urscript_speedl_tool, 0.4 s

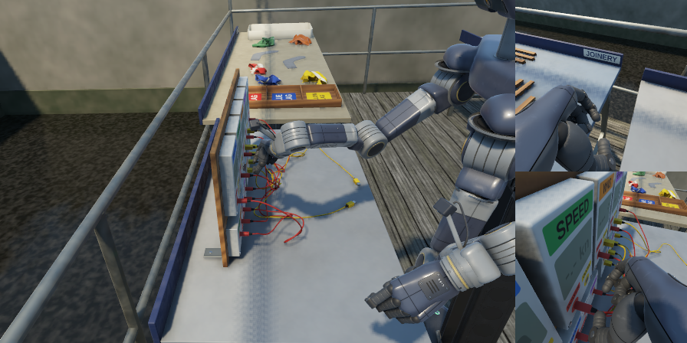R -33 580 962, -53 85 6, 6 -3 100, 16, tips 14 26 106, 17 69 108, 6 44 69, -10 41 60, -22 40 54. L 209 568 465, -39 79 48, 80 3 60, 15, tips 17 -26 106, 17 -68 108, 7 -44 74, -10 -40 66, -22 -39 60. Base. Camera 809, -2 53 85, 100 3 0

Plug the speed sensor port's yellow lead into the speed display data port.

speedl(in_tool([-0.044, 0.003, -0.060, 0.00, 0.00, 0.00]), a=5) # right
rq_move(210) # right
set_thumb([0.006, 0.000, 0.001]) # right
set_index([0.000, 0.000, 0.000]) # right
set_middle([0.000, -0.003, 0.011]) # right
set_ring([0.000, 0.001, 0.002]) # right
set_little([0.003, -0.004, 0.009]) # right
speedl(in_tool([0.000, 0.001, -0.001, 0.00, 0.00, 0.00]), a=5) # left
rq_move(215) # left
set_thumb([0.000, 0.000, 0.000]) # left
set_index([0.000, 0.000, 0.000]) # left
set_middle([0.000, 0.000, 0.000]) # left
set_ring([0.000, 0.000, 0.000]) # left
set_little([0.000, 0.000, 0.000]) # left
set_base([-0.001, 0.000, -0.002])
